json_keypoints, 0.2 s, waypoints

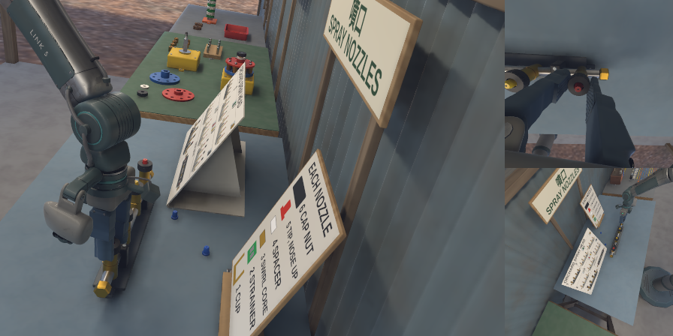R 561 -448 918, 0 -1 -100, -46 -89 1, 32. Base. Camera 580 -1077 1460, 29 83 -48, 96 -24 16
{"arm": {"points": [561.9, -446.7, 1038.1, 573.3, -425.4, 917.8, 549.4, -471.2, 918.5]}, "base": [0.0, 0.0, 0.000]}

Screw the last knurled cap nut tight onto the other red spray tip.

{"arm": {"points": [562.5, -447.4, 1038.2, 576.6, -420.6, 917.8, 547.1, -477.2, 918.7]}, "base": [0.1, -0.1, 0.000]}
